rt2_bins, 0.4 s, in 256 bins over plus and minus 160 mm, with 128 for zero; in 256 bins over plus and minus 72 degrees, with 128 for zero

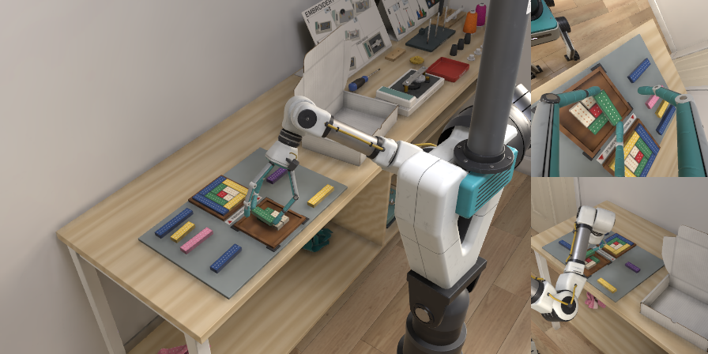R 545 4 70, -1 58 -82, 85 43 29, 83, tips 0 -48 200, 40 23 199, -42 25 199. Base. Camera -324 711 1094, 59 -50 -63, -68 -73 -6

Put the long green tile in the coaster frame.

0 125 133 116 128 128 133 139 128 128 128 128 128 128 128 128 128 128 128 128
